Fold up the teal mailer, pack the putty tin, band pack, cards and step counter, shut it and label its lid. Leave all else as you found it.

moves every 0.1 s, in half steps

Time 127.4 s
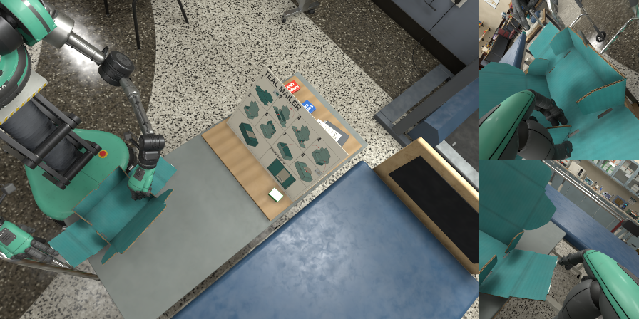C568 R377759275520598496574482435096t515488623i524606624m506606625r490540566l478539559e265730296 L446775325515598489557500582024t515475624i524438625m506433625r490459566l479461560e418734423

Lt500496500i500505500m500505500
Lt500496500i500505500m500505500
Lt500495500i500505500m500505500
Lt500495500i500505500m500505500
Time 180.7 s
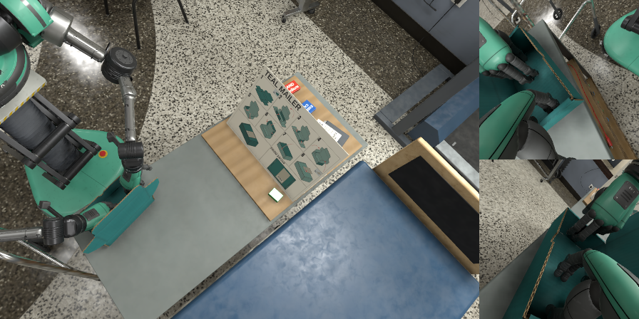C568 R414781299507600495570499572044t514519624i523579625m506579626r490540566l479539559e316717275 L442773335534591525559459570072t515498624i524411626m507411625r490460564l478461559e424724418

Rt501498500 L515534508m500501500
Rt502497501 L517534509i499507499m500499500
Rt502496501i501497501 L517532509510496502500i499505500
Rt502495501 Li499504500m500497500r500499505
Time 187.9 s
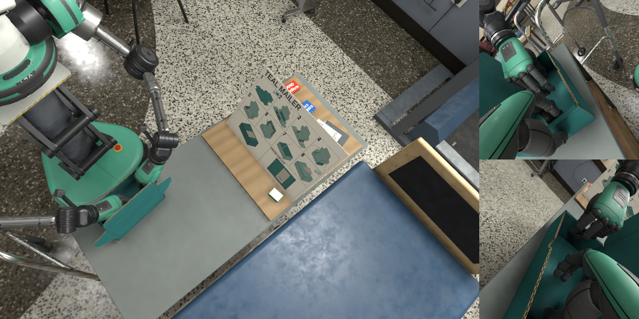C568 R425779306507600494575498566049t514515624i524579626m506579626r490540566l479539559e324716290 L451774335505600495570500571004t515458624i523440625m505440625r490460561l479459555e442731430

L501500501i498513495r500500497l500500498 B523561467
B524563466
Lr500499498l500499498 B524564466
B523562467
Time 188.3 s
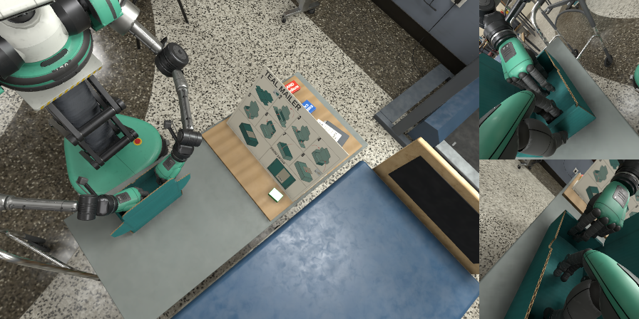C568 R439779313507600493582499558049t514515624i524579626m506579626r490540566l479539559e337716307 L468775339505600495577500564004t515458624i523440625m505440625r490459558l479459553e468731435

B522559469
Lr499499499l500500499 B520553471
B517547475
B514539479
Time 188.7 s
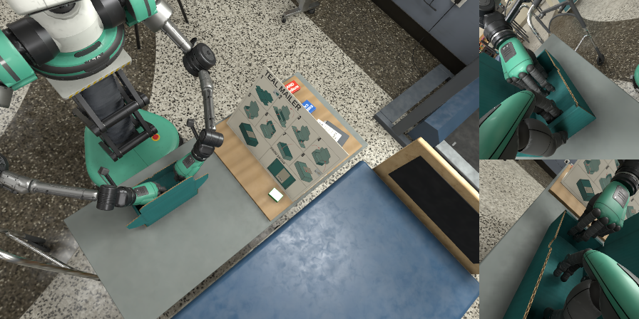C568 R452779318506600492586499550049t514515624i524579626m506579626r490540566l479539559e349716321 L483775341504600494582500557004t515458624i523440625m505440625r490458557l478458551e491731437

Lr500499499 B511530484
B507520489
B504510495
hold
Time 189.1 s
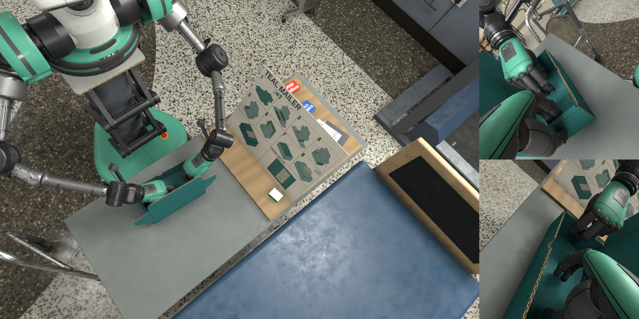C568 R458779320505600492588499547049t514515624i524579626m506579626r490540566l479539559e355716326 L490775342504600494584500554004t515458624i523440625m505440625r490457556l478459551e501731437

hold
hold
hold
hold
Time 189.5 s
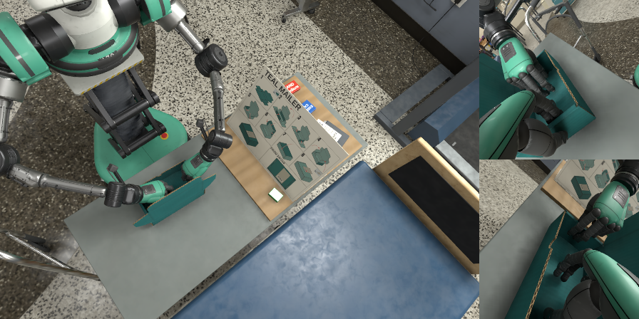C568 R457779319506600492588499547049t514515624i524579626m506579626r490540566l479539559e355716326 L489775342504600494584500554004t515458624i523440625m505440625r490457556l478459551e501731437

R505500503493500496500 Lt502483493i499509497m500509496
R507502504489502491500 L498498499t500496498i500502499m500502499
R508502507485502489500 Lt500501500i500499500m500499500
R507504508487502490500 Lt500501500i500498500m500498500
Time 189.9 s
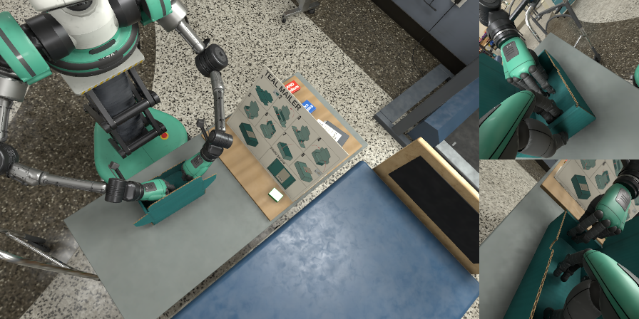C568 R459780320510598485588498547049t514515624i524579626m506579626r490540566l479539559e353716327 L489774342504600494584500554006t515461624i523439625m505439625r490457556l478459551e501731437

R504520505492500493500 Lt500501500i500498500m500498500
R501534503 L500494500t500502500i500498500m500498500
R499532502 L500468500t500510500i500493500m500494500r500501502l500501501
Ri500501500 L501442498t500516500i500488500m500488500r500503503l501503503
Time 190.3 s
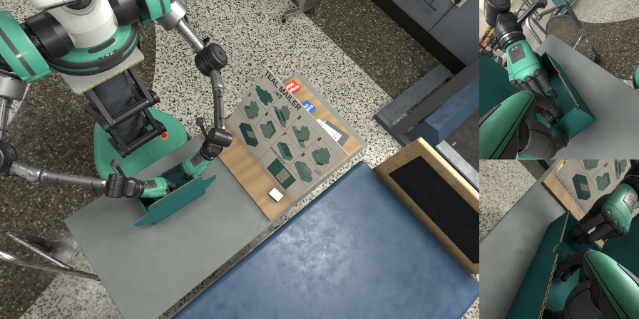C568 R460780321514597481588496546051t514512624i523577625m506579626r490540566l479539559e353717327 L488771342504600494584500554013t515464624i523435625m505436625r490458556l478459551e501730437

Rt502503500i500502500 L505430496t500520500i500484500m501484500r500502506l501502505
Rt502504500 L506432497502496504500t500515500i500488500r500501504
Rt502505500i501503500 L519450507512474519500t500509500i500495500m501495500r500500503
L535472516523450532500i500501500r500500502l500500502
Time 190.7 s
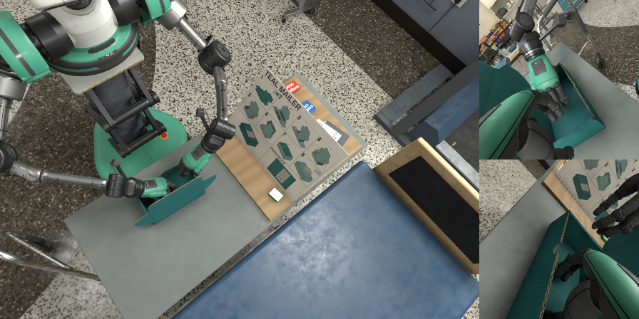C568 R460781321514597481588497547051t514512624i523577625m506579626r490540566l479539559e353717327 L490757343499600497580502560048t515483624i524420625m506421625r490460562l479461556e504727437

Rt503506501i501503501 L543486522528440539500i500501500r500500502
Ri501503501 L544490523527438541500i500501500r500500502l500500502
R497530498t503506501 L543490522527436541500r500500502
Rt503507501i501504501 L543488518527436541500r500500502l501500502
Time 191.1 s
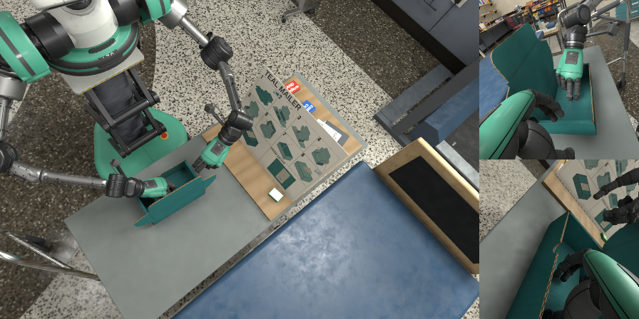C568 R460780321513597481589497546050t514513624i523578625m506579626r490540566l479539559e353717327 L497754349468594509543506590049t515485624i523421625m506421625r490460564l478461558e506729444

L546492501520436542500r500500502
Rt503507500 L549496482508436542500
L554498462499434541500e493516524
L553498448495432541500
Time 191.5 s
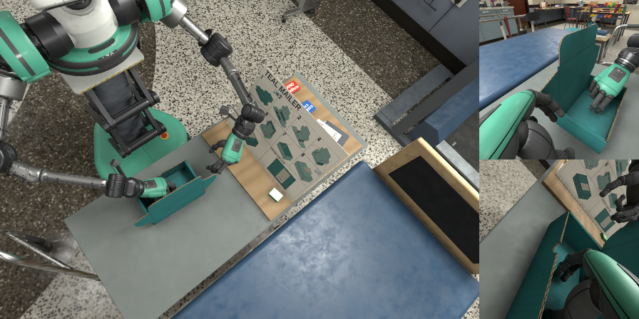C568 R460780321513597481588497546050t514514625i524578626m506579626r490540566l479539559e353717327 L506752347439579493495505600049t515485624i523421625m506421625r490460566l479461560e505731450

Rt504507500i501504500 L552500442491432539500
L550502441490432538500
R498532499t504507499 L550502434490436538500
L541504425485446538500
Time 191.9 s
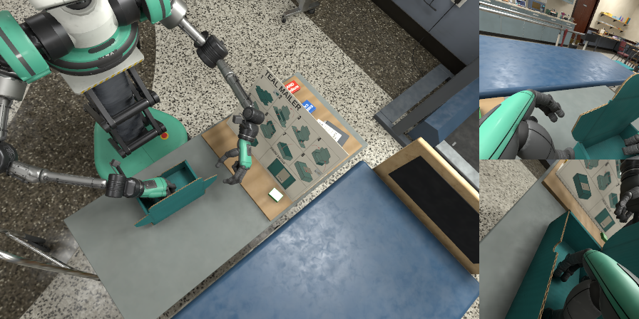C568 R460780321513597481589497546050t515514625i524579625m506579626r490540566l479539559e353717327 L516750333431557456447502585048t515485624i523422625m506421625r490460566l479461560e501736450

Rt504507500 L509506420480464535500
Rt504508500 L478508422477480531500
L475506448484492519500
hold
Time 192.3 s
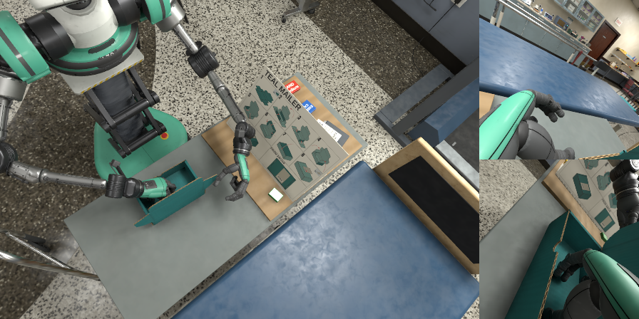C568 R460780320513597481588497547050t515514624i524579625m506579626r490540566l479539559e353717327 L515750319430534437433500574049t515485624i523422625m506421625r490460566l479461560e493740442

Rt504508500i501503501
L502504497
hold
Rt504509500
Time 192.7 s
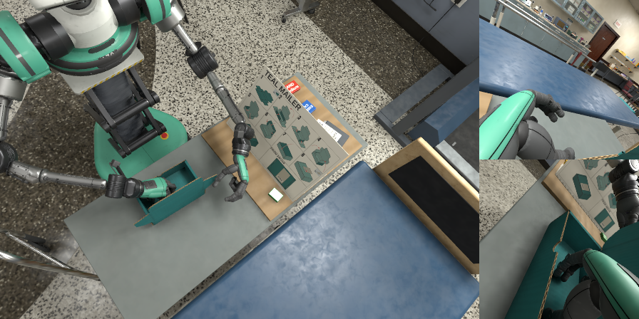C568 R460780320514597481588497547050t515514624i524579625m506579626r490540566l479539559e353717327 L515750319430534437433500574049t515485624i523422625m506421625r490460566l479461560e493741441

L503504495
Ri500503501 L505506491
hold
hold
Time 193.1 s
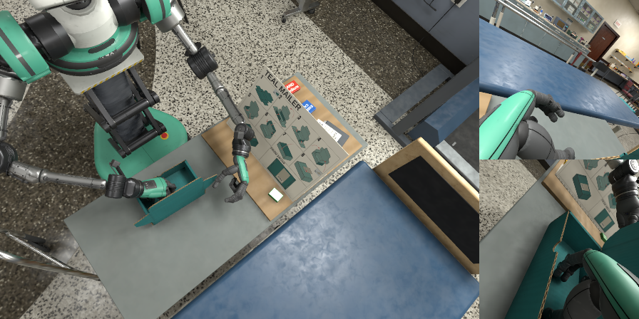C568 R460780321514597481588497547050t515514624i524579626m506579626r490540566l479539559e353717327 L515750318430534437433500574049t515485624i523422625m506421625r490460566l479461560e493740441

Ri500503500
Rt504509500
L502504497
Rt504509500 L495504513
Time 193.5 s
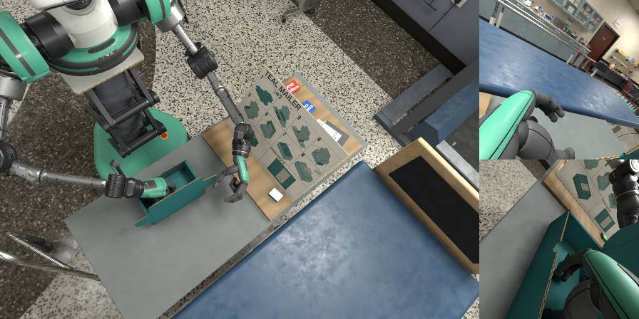C568 R460780321513597481588497547050t515514625i524579625m506579626r490540566l479539559e353717327 L515750318430534437433500574049t515485624i523422625m506421625r490460566l479461560e493740441

L485504533
L477506544
Rt504509499 L469506542
L459506527
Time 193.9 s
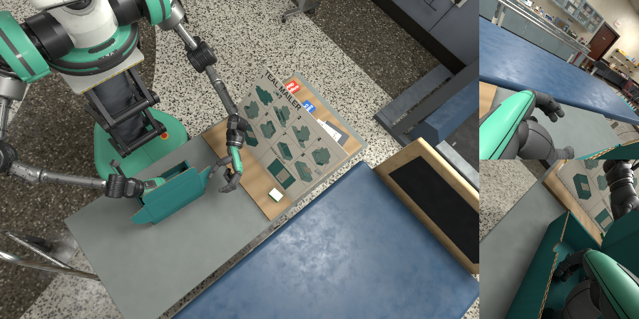C568 R460780321513597481588497547050t515514624i524579625m506579626r490540566l479539559e353717327 L509751327431535437433500574046t514483624i523422625m506421625r490460566l479461560e492745451

L450504510t501503500e492512530
L448504490e491508511
Rt505510500 L450504475t502506501
L461502472t502509501
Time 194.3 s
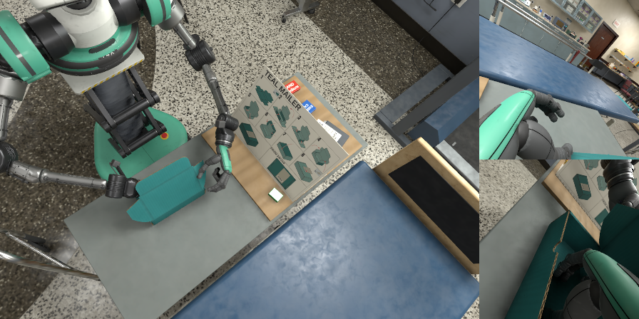C568 R460780321513597481588497547050t515514624i524579625m506579626r490540566l479539559e353717327 L499750326430534437433500574043t515480624i523422625m506421625r490460566l479461560e490747455

Rt505511500 L480504483t502511501
Lt500509500
Lt500508500
Lt500502500i500501500m500502500
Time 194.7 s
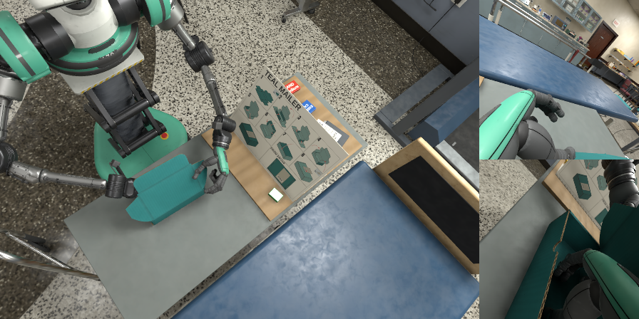C568 R460780320513597481588497547049t515515625i524579625m506579626r490540566l479539559e353717327 L498750325430534437433500574048t516485624i523422625m506421625r490460566l479461560e489747453

Rt505510499 L496504495t499495500i500505500m500505500
Ri500502501 L489502496
L484500495t499495500i500505500m500505500
Rt505511499 L484500495t500496500i500505500m500505500
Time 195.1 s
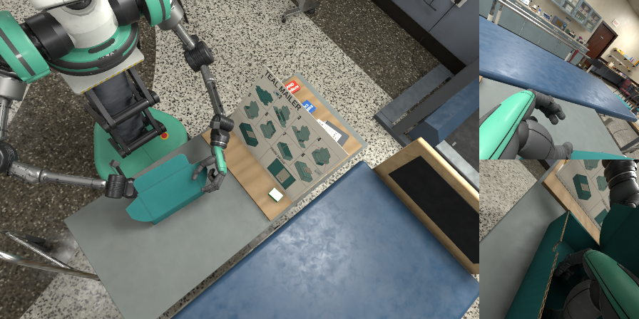C568 R460780321514597481588497547050t515514624i524579626m506579626r490540566l479539559e353717327 L495749325430534437433500574034t515476624i523427625m506427625r490460566l479461560e489747454

Ri500502500 L488502493t500497500i500504500m500505500
L496504491t500497500i500504500m500505500
L502504489t499497500i500504500m500505500
L504504489i500504500m500505500
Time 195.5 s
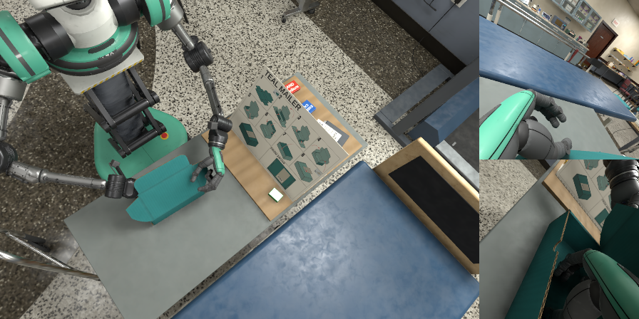C568 R460780320513597481588497547049t515515624i524580625m506579626r490540566l479539559e353717327 L494749324430534437433500574023t516471624i523432625m506433625r490460566l479461560e488747453

L504504489t499497500i500504500m500505500
Ri500500501 L504504489t499497500i500504500m500505500
L504504489i500505500m500505500
L504502489t499498500i500505500m500505500
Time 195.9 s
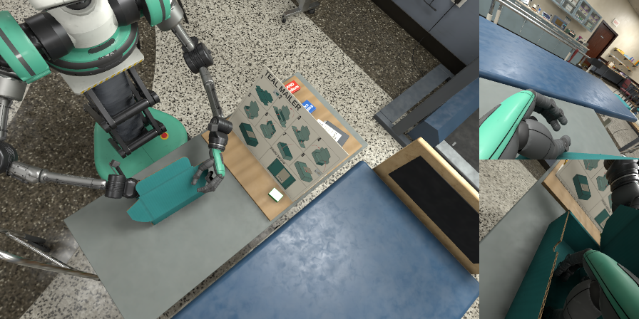C568 R460780321514597481588496547047t515516624i524579626m506579626r490540566l479539559e353717327 L494749323430534437433500574013t516467624i523438625m506440625r490460566l479461560e488747452

L504502489t499498500i500505500m500505500
Rt505508500 L504502489t500497500i500505500m500505500
Rt504506500i500502500 L505504491i500505500m500505500
Rt504503501 L504504493t500497501i500505500m500505500
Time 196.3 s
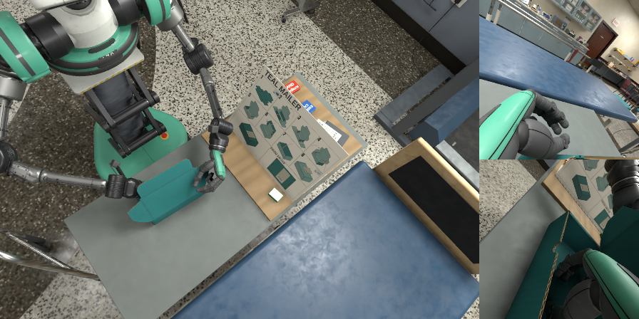C568 R460780321514597481588496547040t516523624i523578626m506579626r490540566l479539559e353717327 L495749322430534437433500574004t516464624i524444625m506446625r490460566l479461560e489747450

Rt503500501 L504502493t500497501i500505500m500505500
Rt503498501i501503500 L506502494t499496500i500505500
Rt503496501 Lt499494500
Rt502494501 Lt500493498i499503499m500503499r500500499
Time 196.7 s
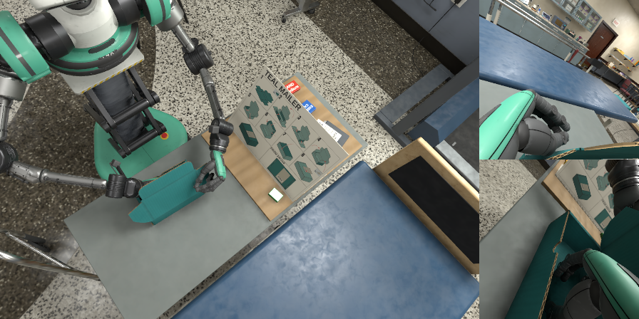C568 R460780321514597481588497547041t517523624i524578625m506579626r490540566l479539559e353717327 L495749321430534437433500574000t515460625i524449626m506449626r490460566l479461560e489747450

Rt502493501 Lt502484494i498508497m499507496r500500497l500500498
Rt502491502 Lt502482492i498509496m499509495l500500497
Rt501490502i500504501 Lt501488496i499506498m499506497r500500497l501500497
Rt501489502 L503502495t500496499i499503499m500502499r500500498l501500498
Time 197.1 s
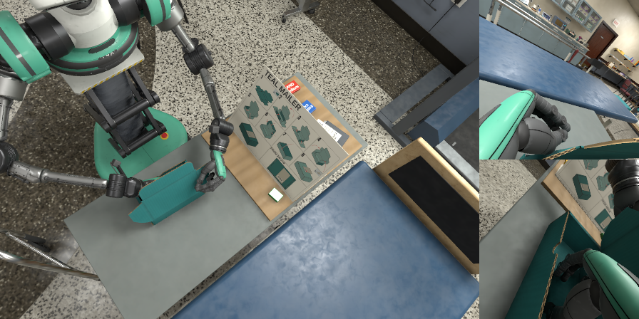C568 R460780321514597481588497547042t516521624i524578625m506579626r490540566l479539559e353717327 L495749321430534437433500574000t515457624i524450625m506450625r490460563l479461557e489747450

Rt501488501i500504500 L517502482t500502500i500497500m500497500
Rt501487501 L532504468t500515501i502485502m500485502r500500502l500500501
R497534494512500507500t501486501 L547506467t500524500i502475501m500474501r500499503
R498534492521500515500t501486501i501503500 L551506476t500525501i501477500m500481500r500499503l500500502
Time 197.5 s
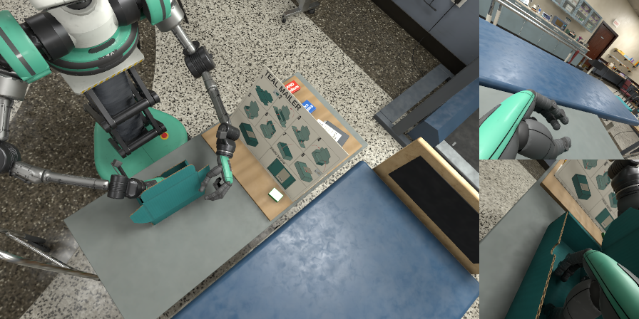C568 R461780321510598485589498546045t516519624i524581625m506579626r490540566l479539559e355717327 L503749316430534437433500575027t515474625i526432627m506431627r490460564l479461557e490744444

R499534490528500519500t501485501 L553508496t500516500i498485499m500485499r500500502l500500502
R499534490530500520500t501485501i501501501 L552512514i498493499m500493499
R495534493521498515500t500485501 L551514523500498500500
Rt499484501i500501501 L551512523l500500501
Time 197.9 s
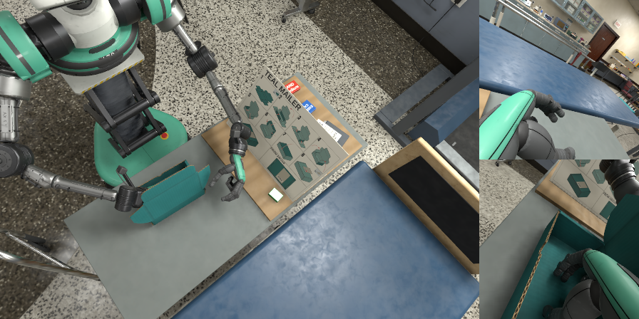C568 R462781321499600501589500546048t517516625i524579626m507577625r490540566l479539559e363718327 L513751320430534437433500574048t515485625i524421626m506422625r490460566l479461559e492742443

R488534497503500502500m500502500 L535508516
hold
L502504497
R489534498t499491500i499501500
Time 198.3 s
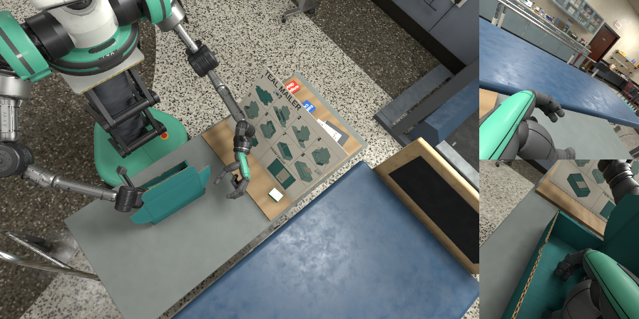C568 R462781320499600501589500546056t515509625i524580626m507579625r490540566l479539559e363718327 L516751322430534437433500574049t515485625i524421626m506421625r490460566l479461560e493742444

Rt499494499
Rt499496499i499500499m500501501
Rt499498499
Rt499500500
Rt499502500
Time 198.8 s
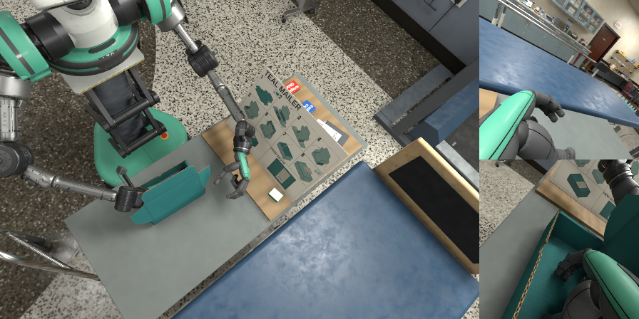C568 R462781321500600501589500546058t515507624i524580625m506579624r490540566l479539559e363718327 L516751322430534437433500574049t515485625i524421626m506421625r490460566l479461560e493742444

R492532498505500503500t499504500i500499500 L489504512
R497530498510500506500t499505501 L475506532
R498530499t499507500m499501502 L464510539
R497530501504500505500t499508501 L458510536502502501500
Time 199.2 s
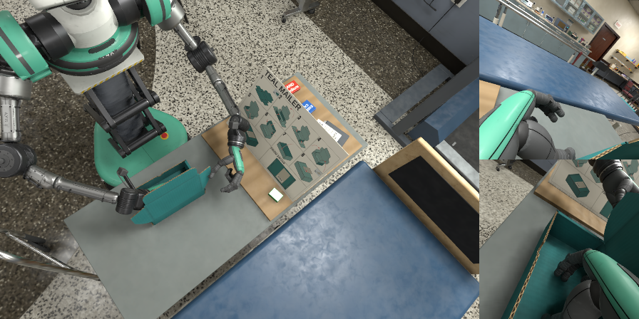C568 R462781321498600505589500546058t515506624i524579625m506578624r490540566l479539559e365718327 L510752328431534436433500574048t515485625i524421626m506421625r490460566l479461560e492745452

Rt499511500 L451510520
Rt499513500m499503503 L447510504
Rt500514500 L444508486t500504500e489510507
Rt500516500 L445506471t500505500
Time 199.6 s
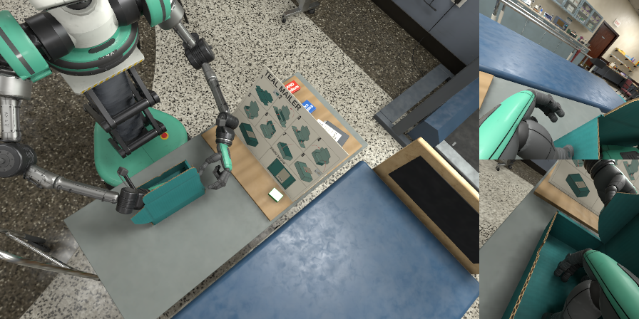C568 R462781321498600505589500546055t514509625i524579625m506578624r490540566l479539559e365718327 L499753329430534437433500574045t515482624i524421626m506421625r490460566l479461560e489748457

Rt500516499m500504503 L464504474t500506500
Rt500515499 L486502485t500505500
Rt500515499m500504504 Lt501503500
L501504494
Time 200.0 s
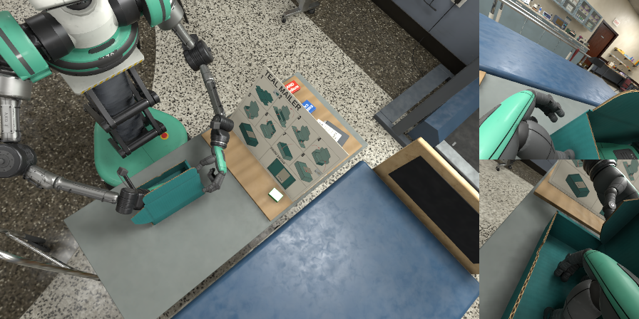C568 R462781321498600505589500546047t514517624i524579625m506577625r490540566l479539559e365718327 L496753327430534437433500574051t514487624i524421626m506421625r490460566l479461560e488748456

hold
Rm499506503 L500504496t501499500i500502500m500502500
R494532499t501505499 L498502496t501495500i500505500m500505500
Rt501503499m499507503 L492498498500498500500t501494500i500505500
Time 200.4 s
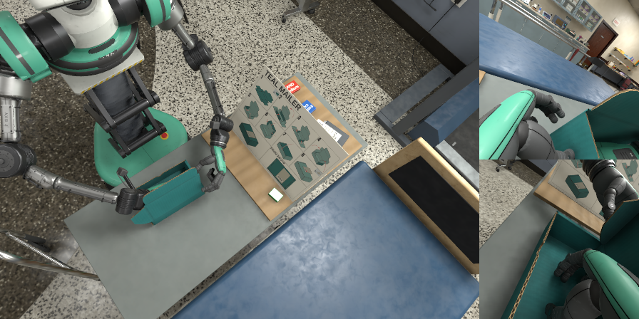C568 R462781321499600505589499546042t515521624i524579625m506577625r490540566l479539559e365718327 L495753327430534437433500574046t514485624i524424626m506425625r490460566l479461560e488748456

Rt501502499m499507503 L489496498i500506500m500505500
Rt501501499 L489496498t501496500i500506500m500505500
Rt501500500m499508503 L496496495t501496500i500506500m500505500
Rt501499500 L502498489t501496500i500506500m500505500
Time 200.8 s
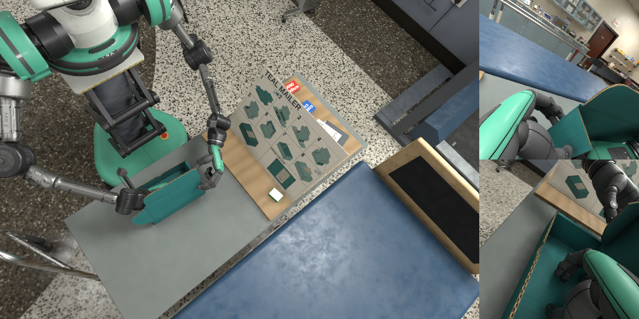C568 R462781321499600505589498546043t515520623i524579625m506577625r490540566l479539559e365718327 L494752327431534437433500574034t514480624i524431626m506431625r490460566l479461560e487749457

Rt501498501m499509504 L505500484t501496500i500506500m500505500
Rt501497501 L506502485t501495500i500506500m500505500
Rt501496501m499510503 L506502485i500506500m500505500
Rt502495501m499511503 L506500485t501494500i500506500m500499500
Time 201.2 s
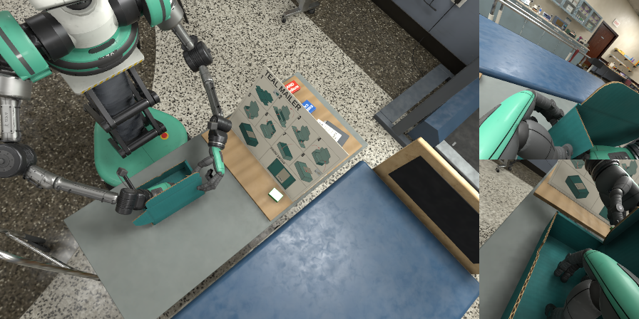C568 R462781321499600505589499546043t514520624i524579625m506577625r490540566l479539559e365718327 L494751325430534437433500574027t514479625i524438626m506435626r490460566l479461560e488748454

Rt502494501 L506500485t501499500m500498500
L506500485t502491498i499504498m500504498l500500499
Rt502492502m499512504 L506500485r500500498l500500498
Rt502491502m499513504 L506500485t501489498m500506499
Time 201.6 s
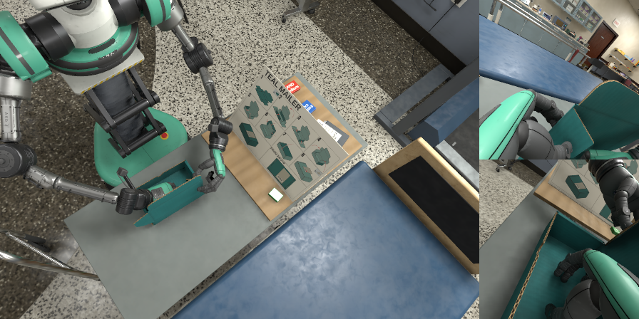C568 R462781321499600505589499546043t515520624i524579625m506577625r490540566l479539559e365718327 L495751323430534437433500574021t515475624i523441625m506439624r490460565l479461558e488748452

L507502488t501493499i500502500r500499498l500499498
Rt502489501 L506502490r499499498
Rt502488500m499514503 Li500503500m500501500
Rt503487500m499515503 L504502493t500494499i500503499m500502500
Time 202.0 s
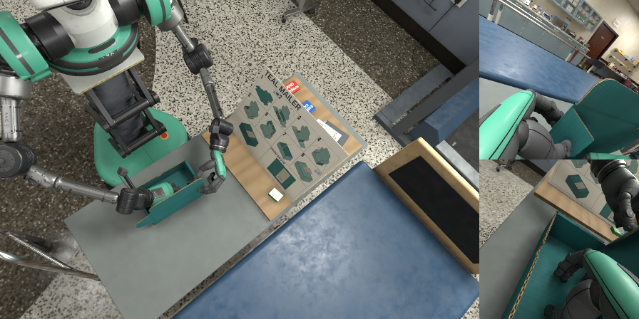C568 R462781321498600505589499546046t515517624i524579625m506576625r490540566l479539559e365718327 L496751322430534437433500574018t515474624i523442625m506440624r490459563l478460557e488747451

R494532499502500504500t502487500 Li500503499
Rm499516503 Lt500493499
Lt500493499i500503500m500502500
R494532499m499517503 Lt501492498i499504499m500502499l501500499
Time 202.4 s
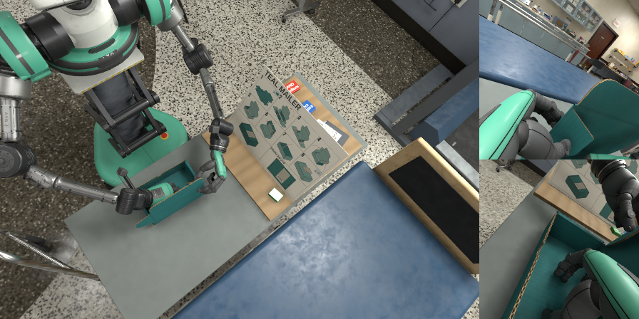C568 R462781321499600505589499546051t516512624i524579625m506577625r490540566l479539559e365718327 L496750322430534437433500574014t514472624i524443625m506442625r490459563l478460557e488747450

Lt501491498i499505499m500504499r500500499
Rt500495500m499517503 Lt501489498i499506499m500504499
Rm499518503 Li499506499m500504499r500500498l500500499
Rt499496501 Lt501489497i499506498m499505498
